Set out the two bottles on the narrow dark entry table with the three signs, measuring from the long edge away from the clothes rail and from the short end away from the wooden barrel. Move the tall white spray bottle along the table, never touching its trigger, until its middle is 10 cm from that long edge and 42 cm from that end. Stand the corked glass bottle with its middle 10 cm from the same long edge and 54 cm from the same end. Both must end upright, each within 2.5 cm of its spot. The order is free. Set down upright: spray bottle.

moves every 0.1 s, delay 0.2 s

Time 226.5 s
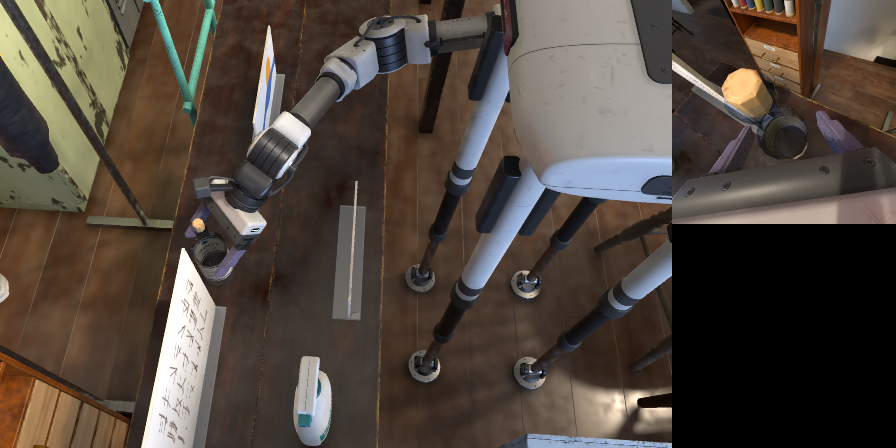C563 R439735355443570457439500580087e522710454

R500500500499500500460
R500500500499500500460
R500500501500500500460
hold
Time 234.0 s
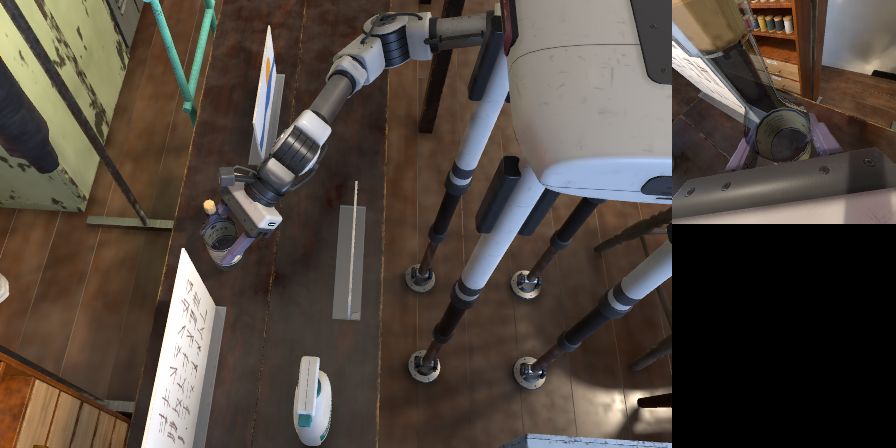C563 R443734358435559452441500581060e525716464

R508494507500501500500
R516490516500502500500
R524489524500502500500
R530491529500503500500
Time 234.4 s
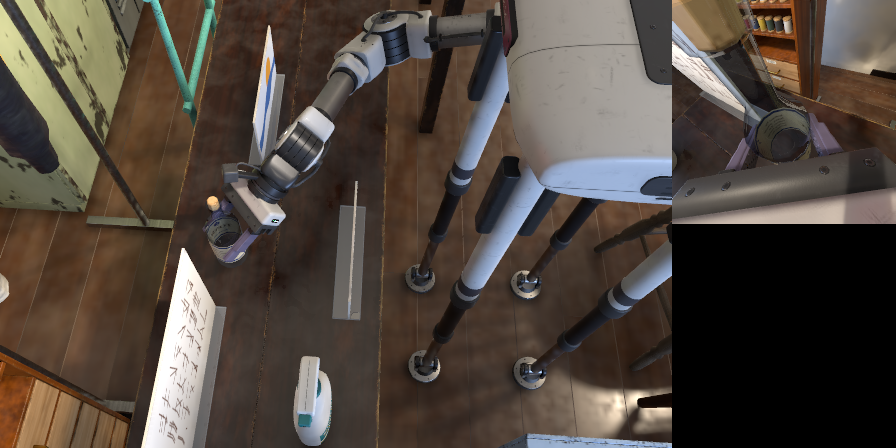C563 R446733360434559453442500581060e525716466

R535493533500503500500
R538494536501503500500
R539496539501503499500
R539498539500504499500
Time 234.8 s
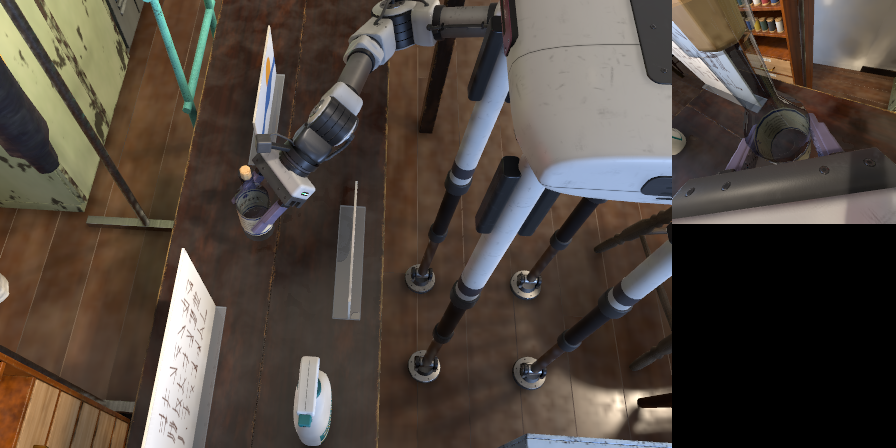C563 R459729373432558456445500584060e530719479

R539500539500504499500
R539502539500504500500
R540506538500504500500
R540511535501504499500e532512531
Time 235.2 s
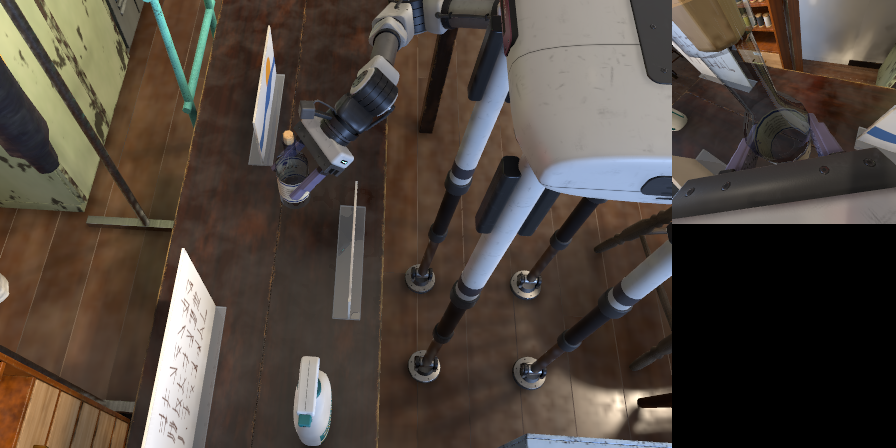C563 R476728390430558459450500587060e540724494

R533517528501503499500
R525522520500502500500
R515523512
R507521506
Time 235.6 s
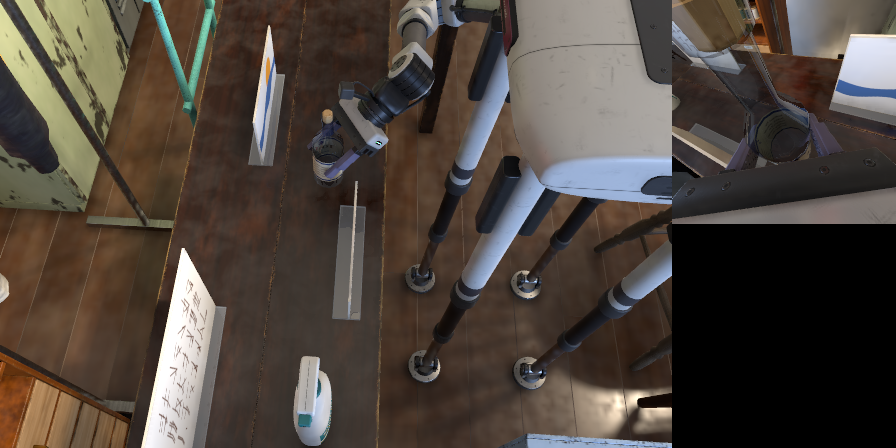C563 R491734403428558463454500589060e554730506

R503514502
R501507501
R501504500
hold
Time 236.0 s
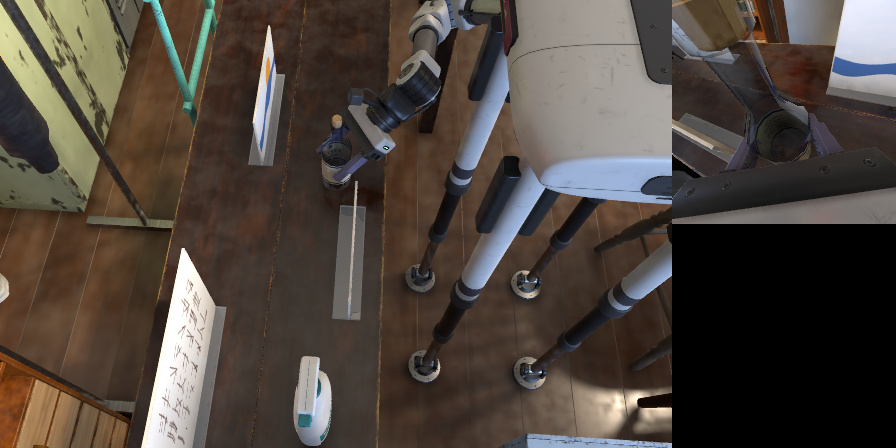C563 R494741406427558463455500589060e562736509

R501504500501500499500
hold
hold
R500499500500500500500
hold
hold
hold
R500500500500500500522
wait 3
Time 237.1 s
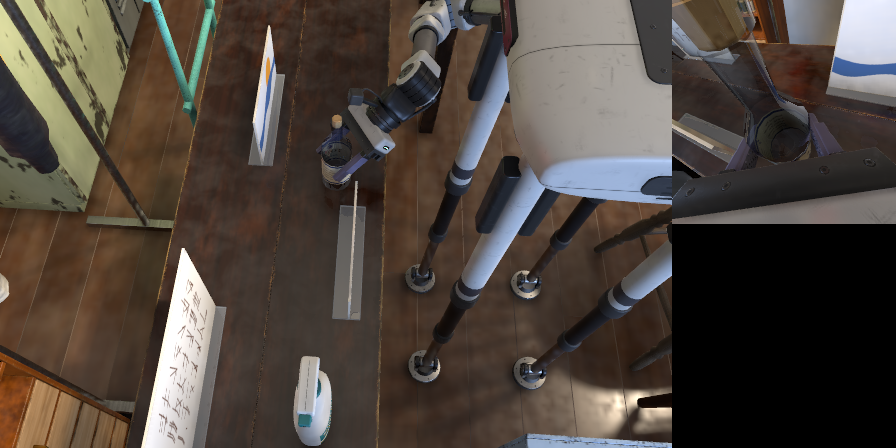C563 R494741406427558463455500589060e562736509

hold
hold
hold
hold
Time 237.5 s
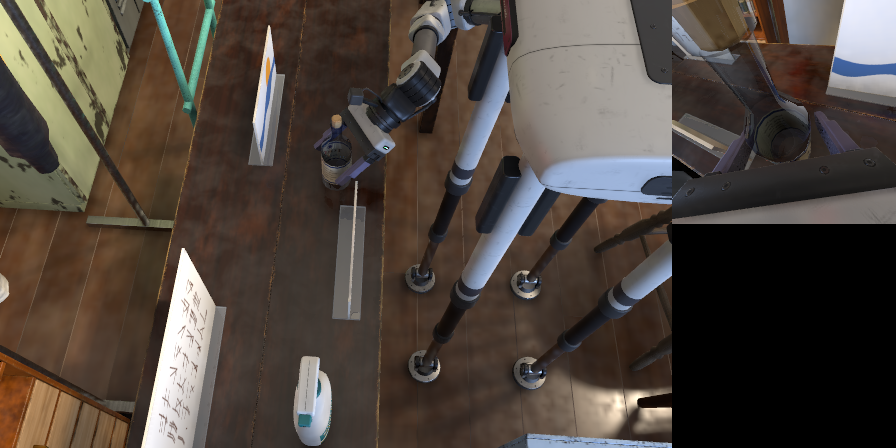C563 R494741406427558463455500589082e562736509

R501490500500498499500
R502478500500495499500
R502470499499490501500
R500468498497485502500
R499469497496483502500
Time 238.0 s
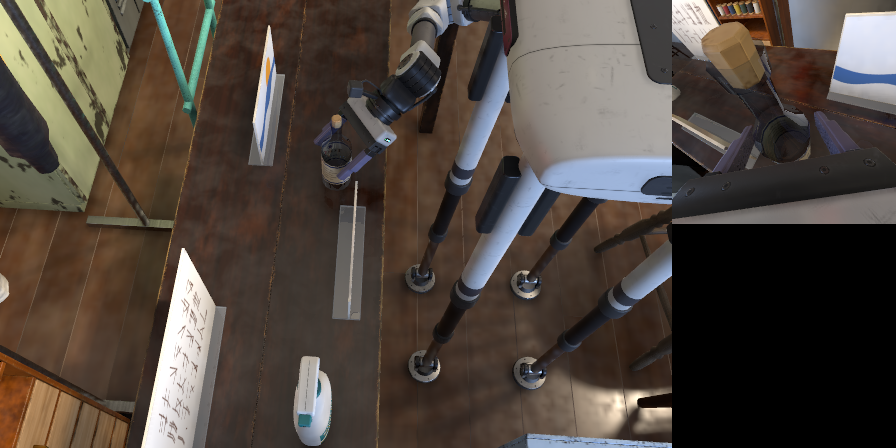C563 R494735406430558459450500587082e561734510

R499471494496482502500
R497473491497481503500
R496473488497481503500
R495471483497481503500
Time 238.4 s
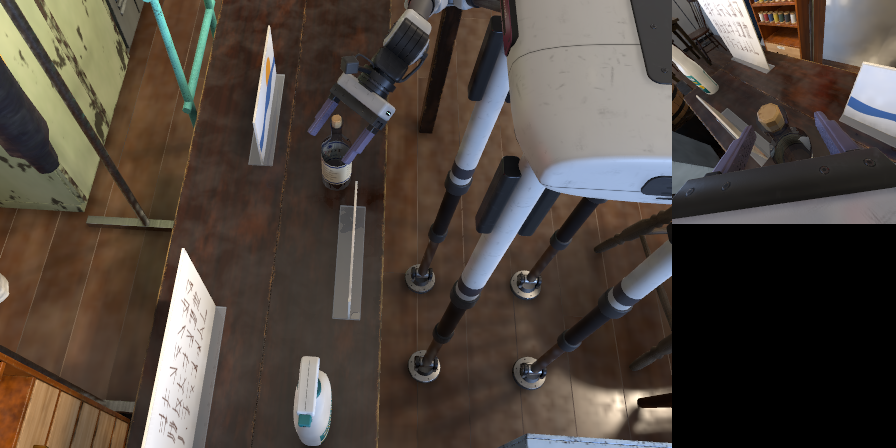C563 R494722404441554440430502571082e562725516

R494468478497481502496
R492465472498481502500
R491463466498482501500
R491464460499483501500
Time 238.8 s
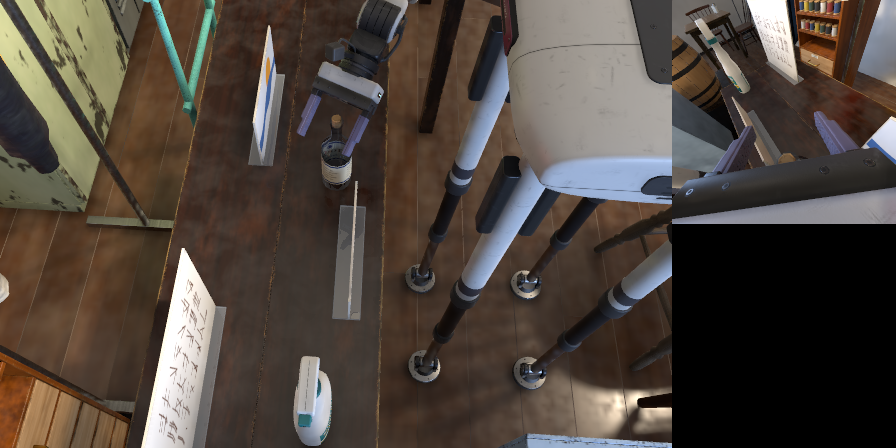C563 R491709396459550424412501548082e556716516

R492467456499485500500
R494471453499488500500
R496475452499490500500
R498479450499492500500
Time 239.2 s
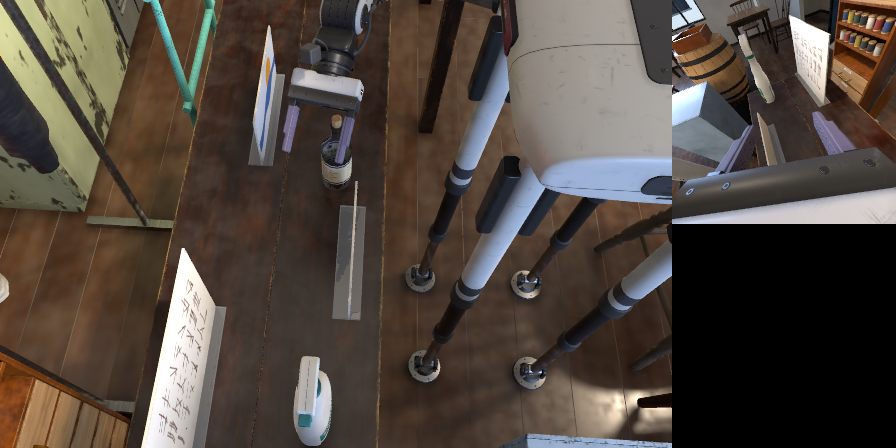C563 R487694378479549415403502525078e539706502

R499483447499494500500
R500487446499496501500
R502490446499498501500
R503494446
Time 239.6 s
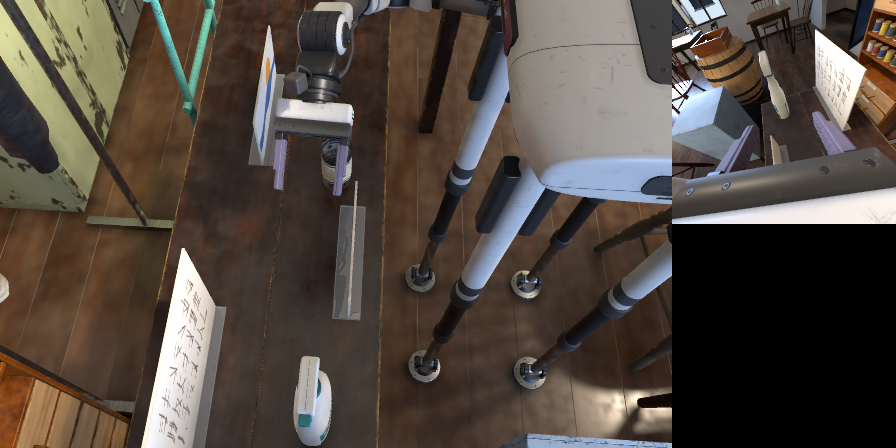C563 R487685355489548413401502514078e527697484

R504497445e490489457
R504500445499501501500e492493454
R504502446
R503504451500502501500
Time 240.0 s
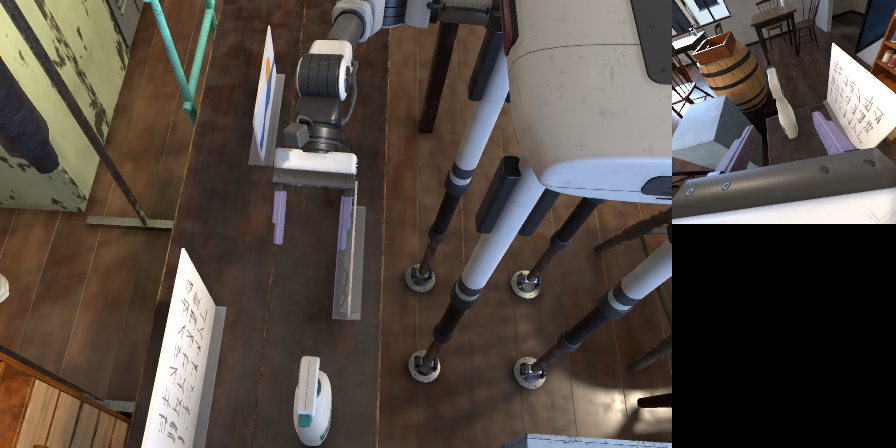C563 R488683331490547412401501512078e521690465

R501506457
R500507467499502501500
R499507477
R498505489
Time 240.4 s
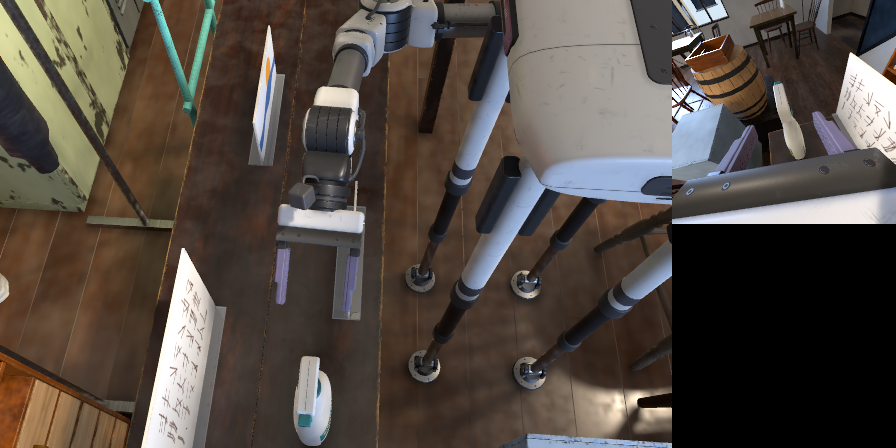C563 R489684311489547413401500513078e520687446

hold
R500501500
hold
R500502498
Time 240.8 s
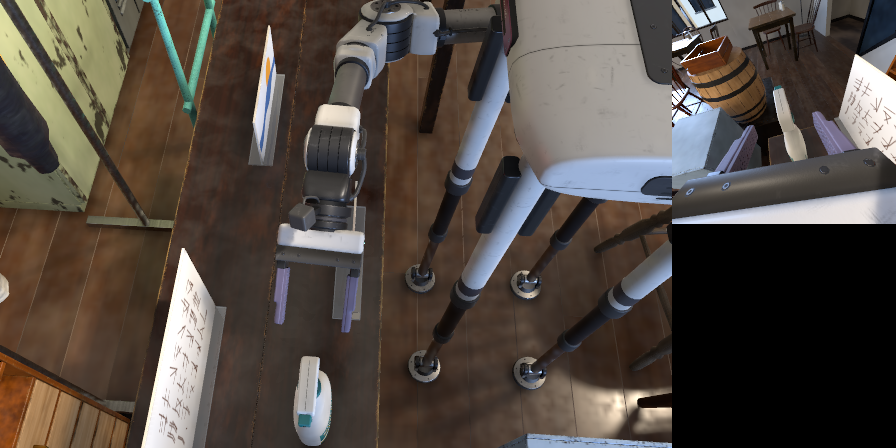C563 R489686306487546412401500514078e520687441

R499509490
R499519480
R498528472
R497532470499501500500
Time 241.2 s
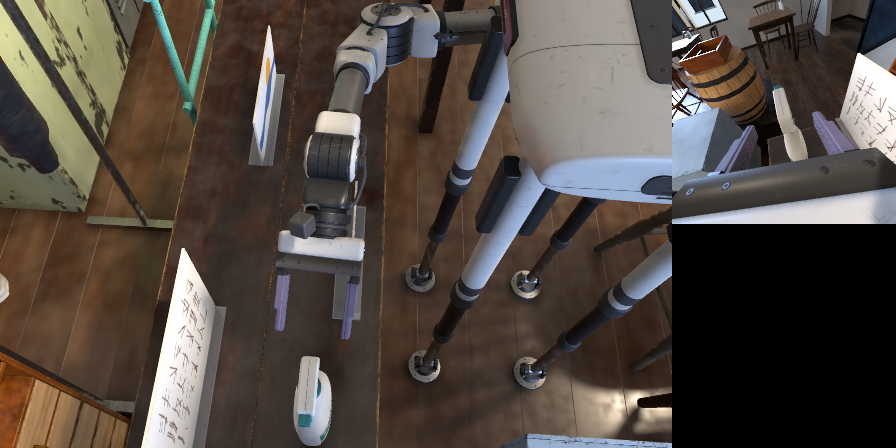C563 R489689303487547412401500514078e520687439

R497529473
R498525478
R498518484
R498512490
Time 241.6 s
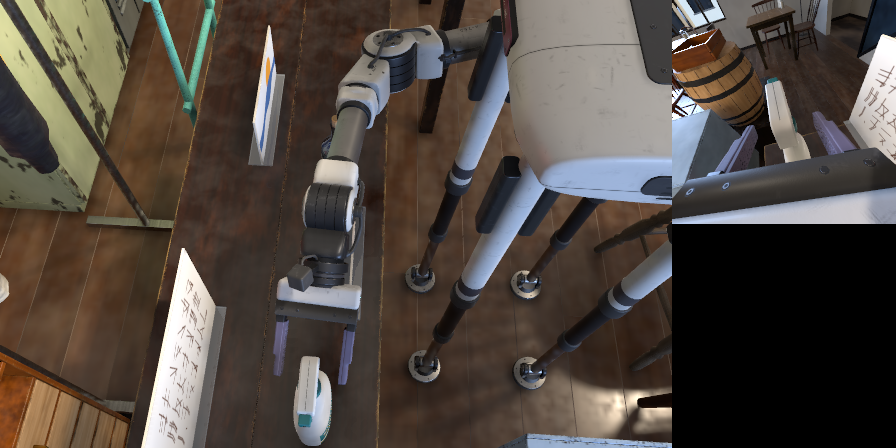C563 R488701291487546412401500515078e522693429

R499506495
hold
hold
hold
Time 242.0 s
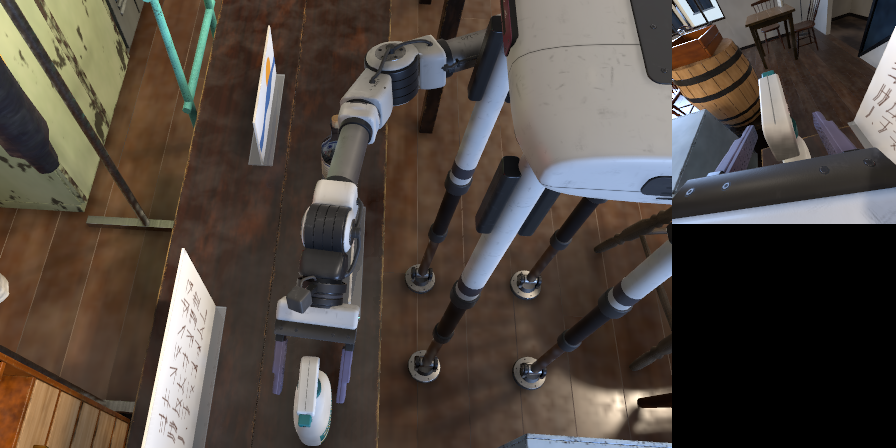C563 R488706287487546412401500515078e523695424

R500500500500500500460
R500500500500500500460
R500500500500500500460
hold
R500500500500500500460
R500500500500500500460
R500500500500500500460
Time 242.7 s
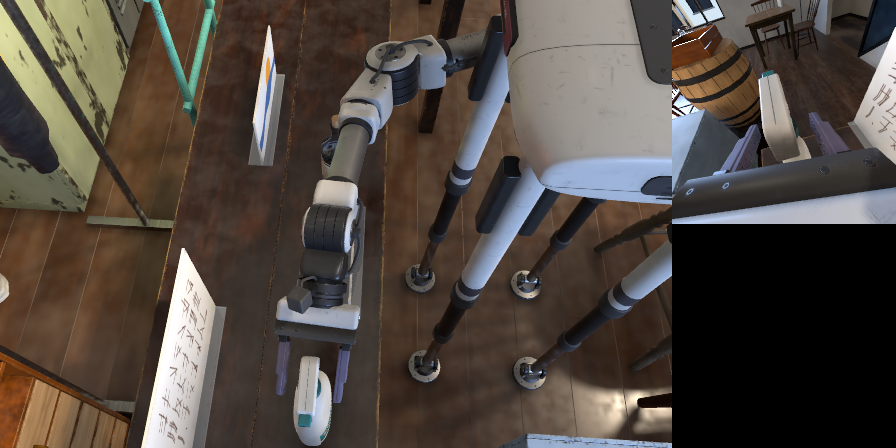C563 R488706287487546412401500515061e523695424

R500500500500500500462
hold
hold
hold
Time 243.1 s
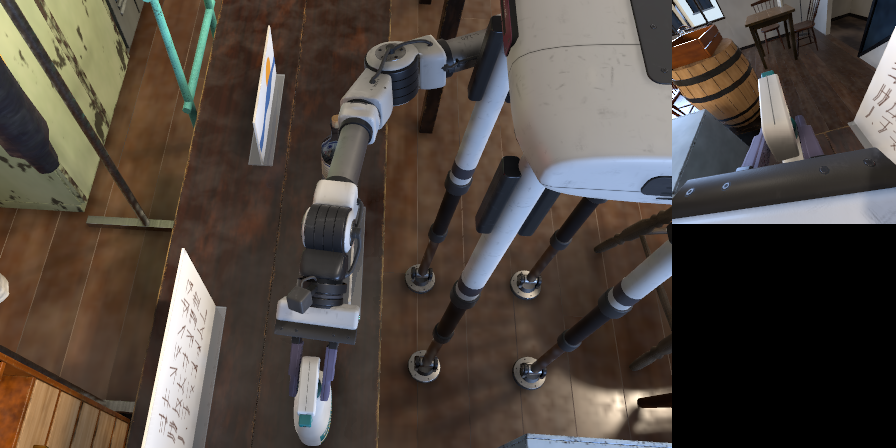C563 R488706287487546412401500515033e523695424

hold
R500494503
R500489506
R499483513499501500500
R499482517499502501500
R498487513
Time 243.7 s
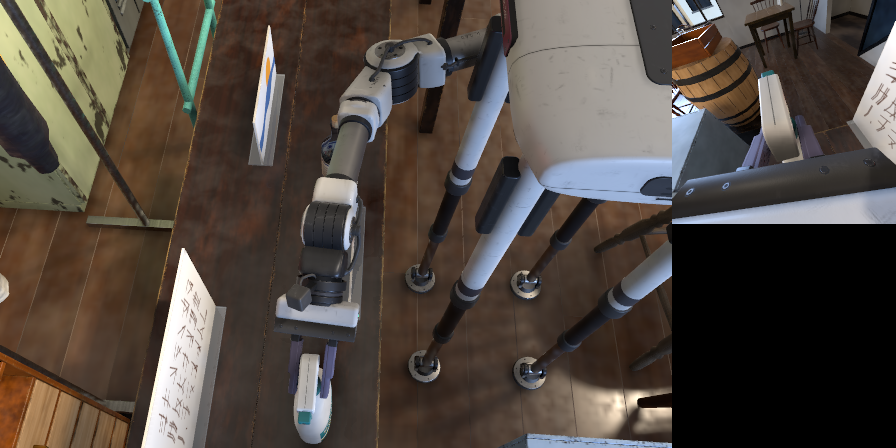C563 R487705288487547413401500515033e523694425

R500493505
hold
hold
hold
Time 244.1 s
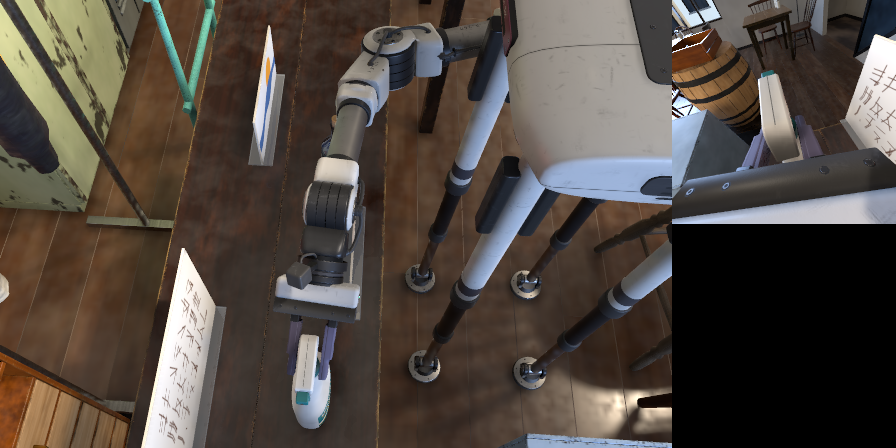C563 R487700293485546413401500517033e522692430

hold
R500495508499501500500
R499492516499502500500
R497491525500503500500
R497491530500504500500
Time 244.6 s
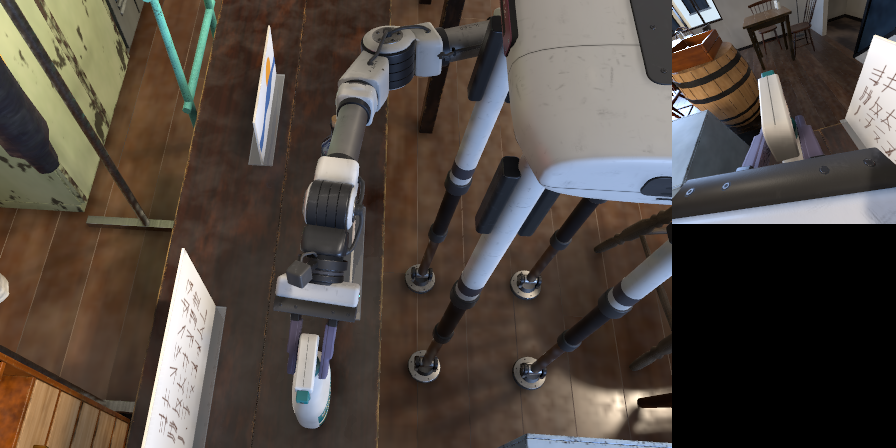C563 R487700294485546413402500517033e521692431

R496492537499505500500
R495492543499505500500
R493493549500506500500e500503545
R493494553500507500500e502504547
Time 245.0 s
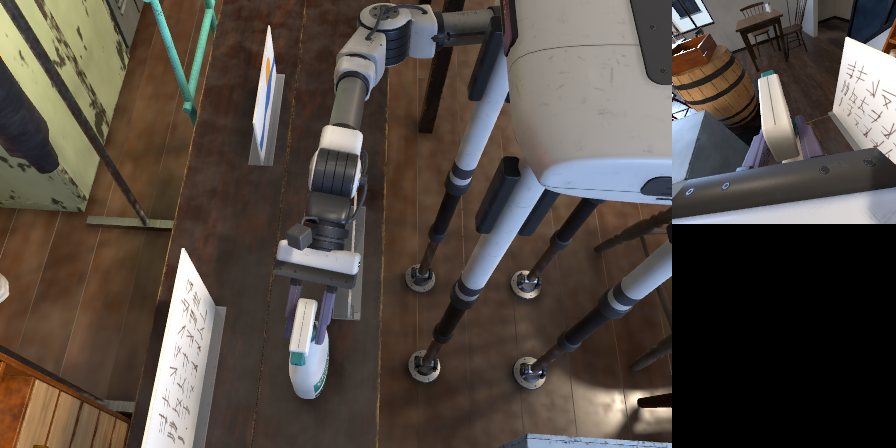C563 R486696307479546414403500523033e520690444

R493495555500507500500
R492495555499507500500
R491496554499507500500
R490497554500507500500
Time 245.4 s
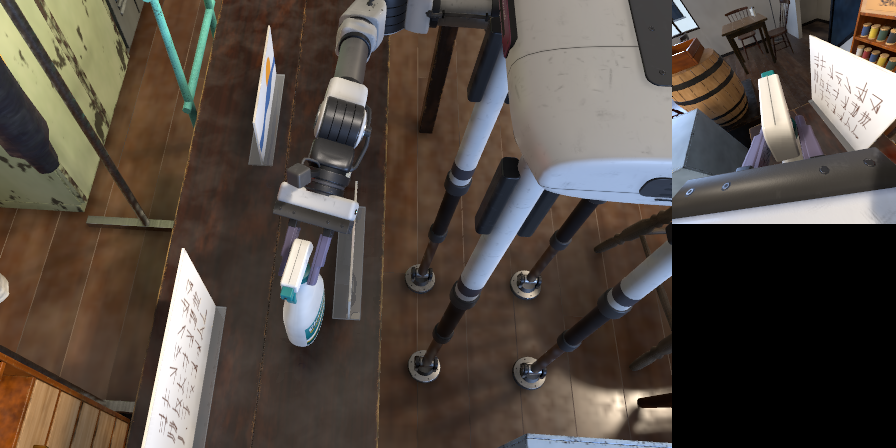C563 R483694329471546416406500533033e521691464

R489498555500508500500
R488498555499508500500
R487498554499507501500
R487498554500507501500
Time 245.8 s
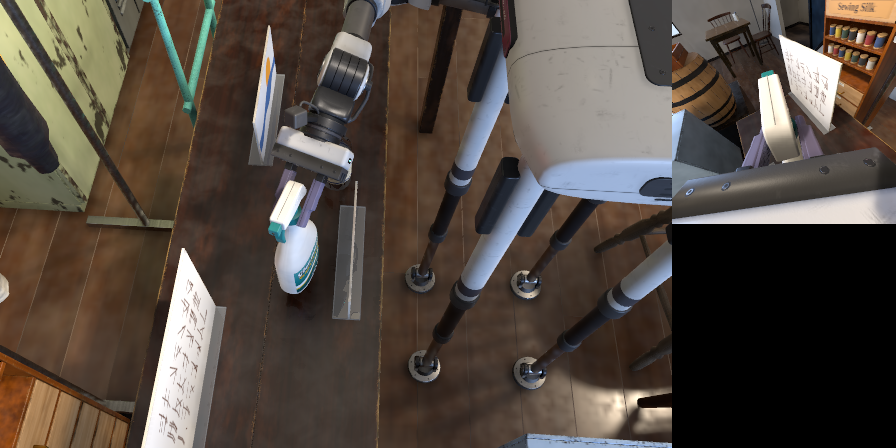C563 R479693353461546420410500544033e527692483

R488498555500507500500
R488498555499507500500
R490499555499507500500
R493499555500507500500e527511530
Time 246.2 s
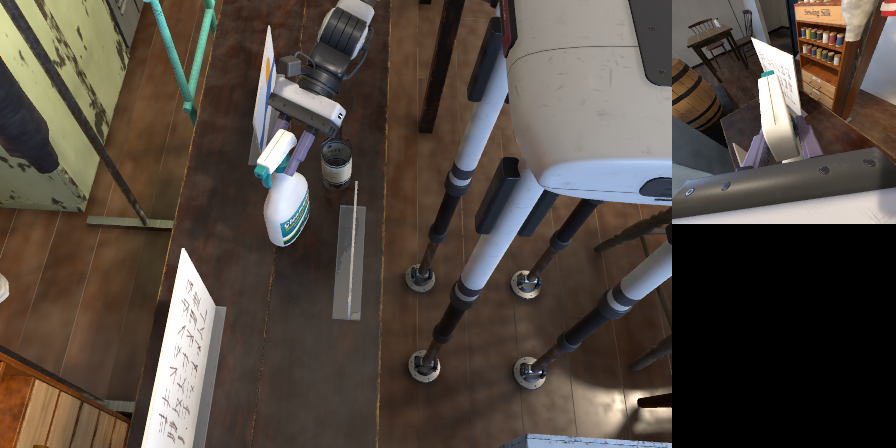C563 R473693377453546425415500553033e536694500

R500498555500508500500e530510530
R505499554499508501500e534509530
R514501552499508501500
R523501549499508500500
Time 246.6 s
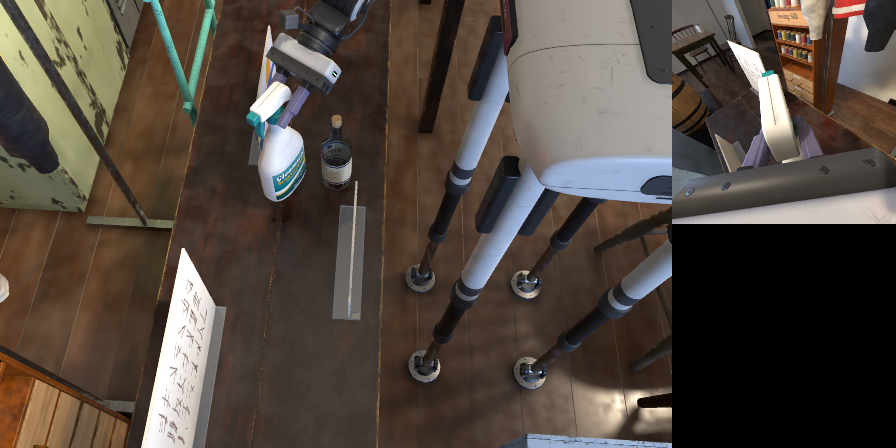C563 R471693400445546431422500562033e548697514

R531503544500508500500
R535505539500508500500
R536508532499507500500
R534510526499506500500
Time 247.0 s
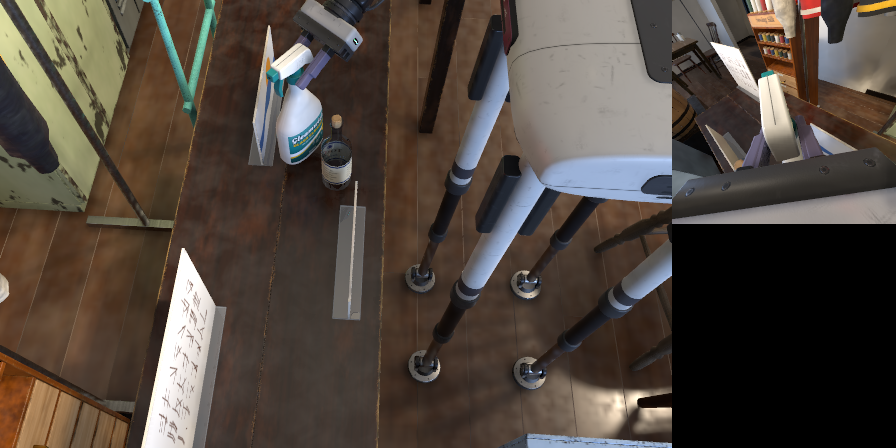C563 R480695422437546438430500571033e567701527

R528513519500505500500
R522515514500504500500
R515515508
R509513505499501500500
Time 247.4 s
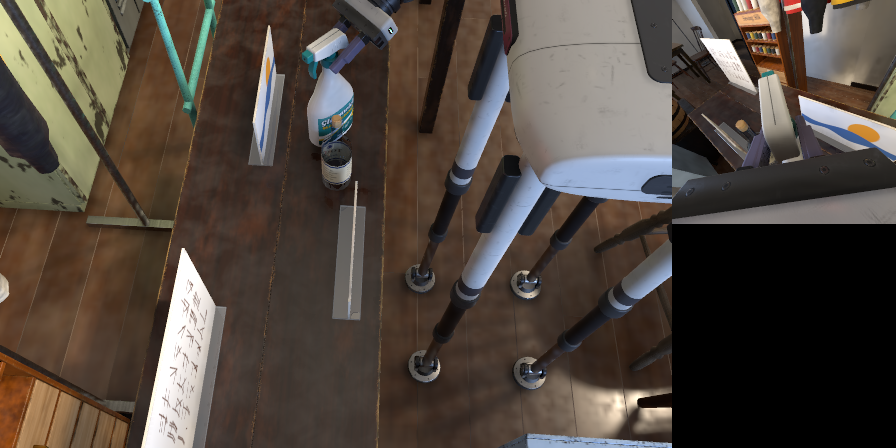C563 R494699434431546444437500578033e585707533

R504509502
R502504501
R501502500
R500502500
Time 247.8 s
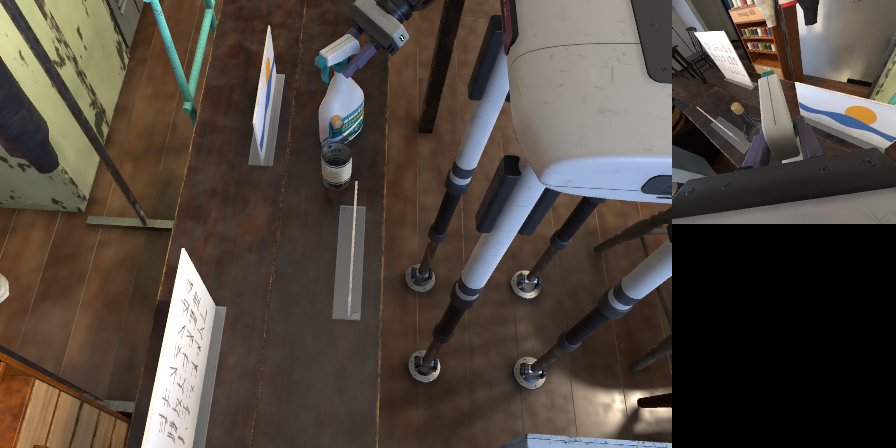C563 R498705436429545446439500579033e593713534

hold
hold
R500499500500500500500
hold
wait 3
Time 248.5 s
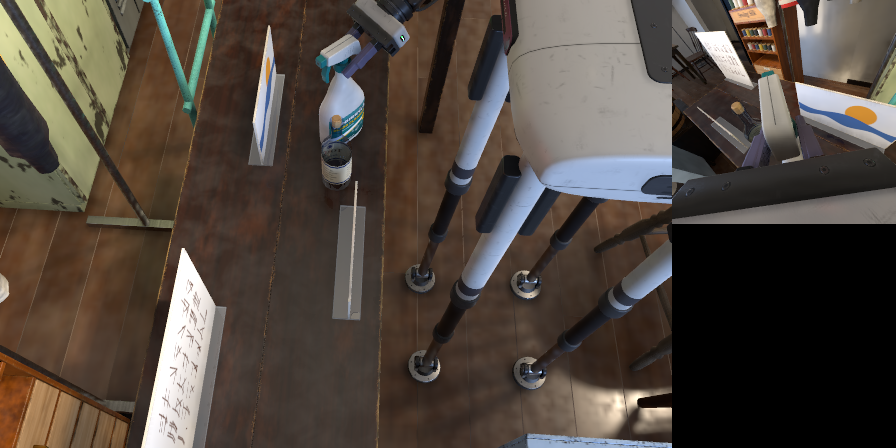C563 R499705436429545446439500579033e593713534

hold
hold
hold
R500500500500500500531
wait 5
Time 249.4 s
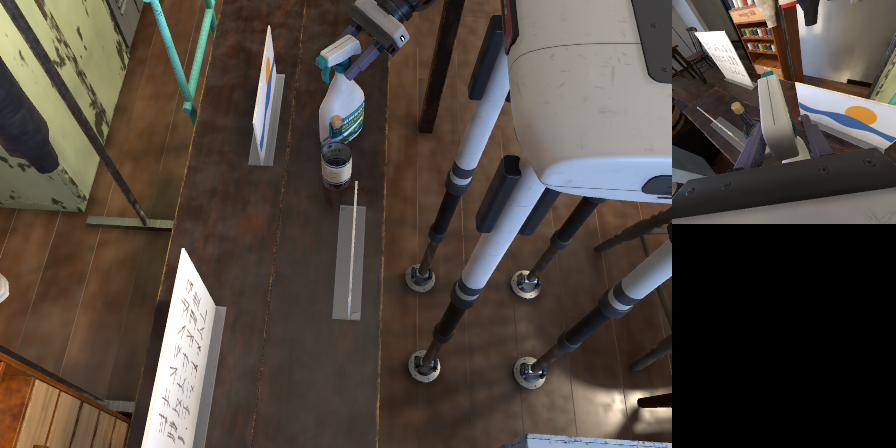C563 R499705436429545446439500579053e593713534

R501499500
R502493501
R503485503
R505475504
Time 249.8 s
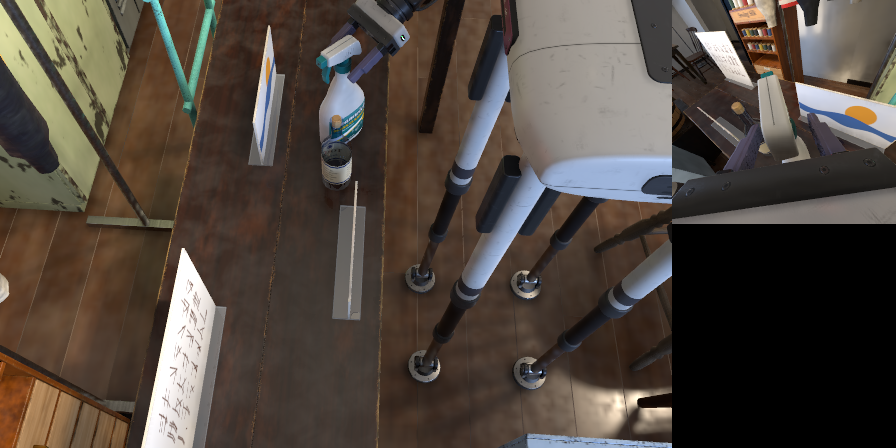C563 R499705436429545446439500579064e593713534

R507468506501500499500
R509466507
R509467506
R508473505
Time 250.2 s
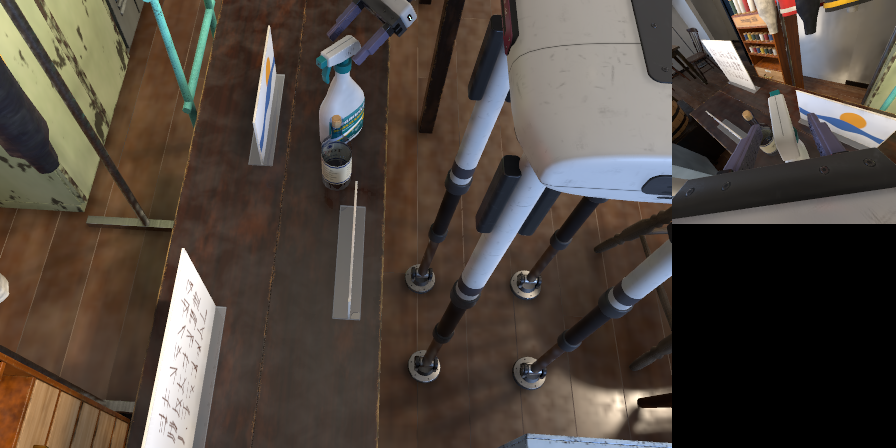C563 R501693439430546446439500579064e593705536

R505480504
R502489502
hold
R500500500
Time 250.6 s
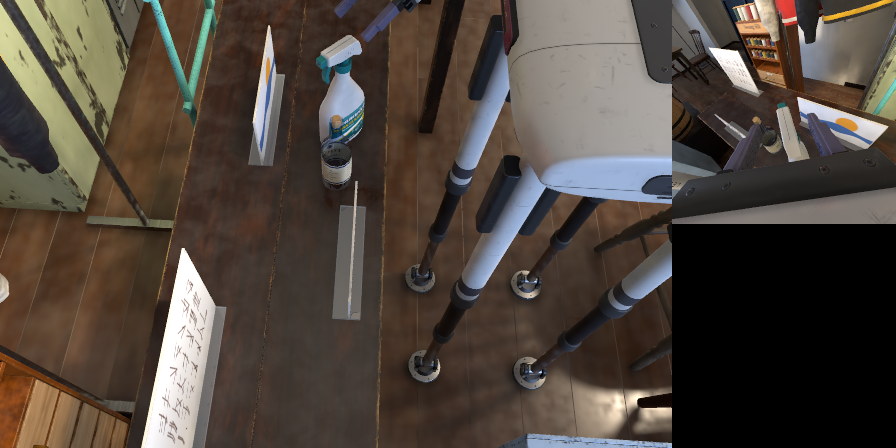C563 R504682441430546446439500579064e594698537

hold
hold
hold
hold
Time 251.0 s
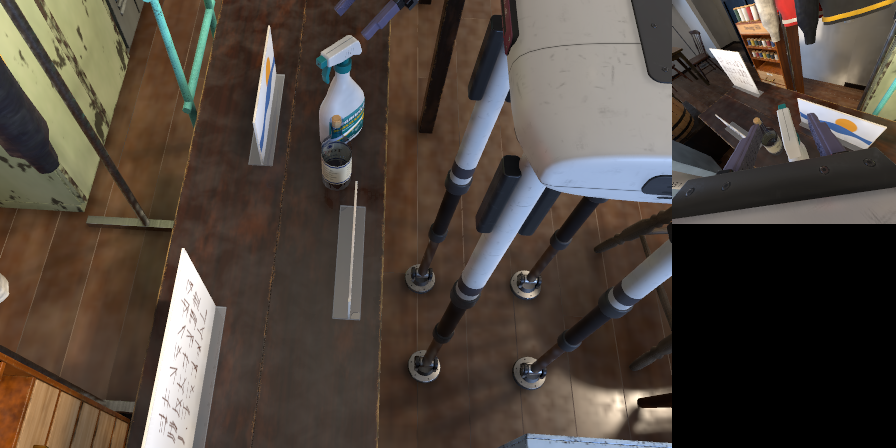C563 R504682441430546446439500579064e594697537

hold
hold
hold
hold
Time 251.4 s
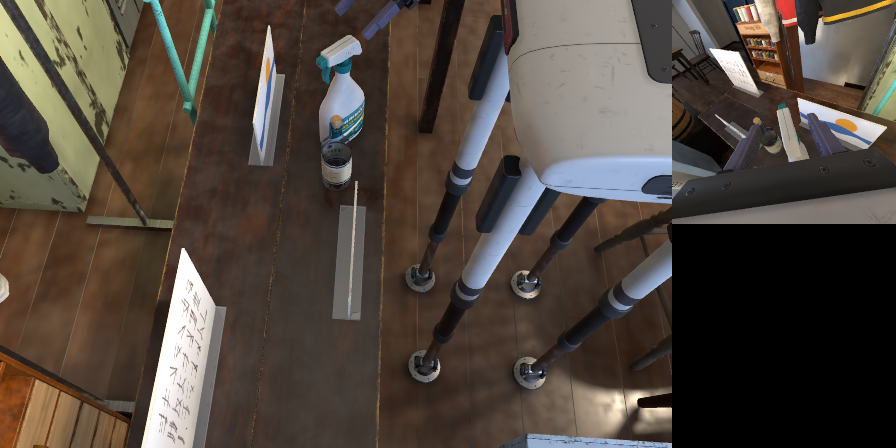C563 R504682441430546446439500579064e594697537

done
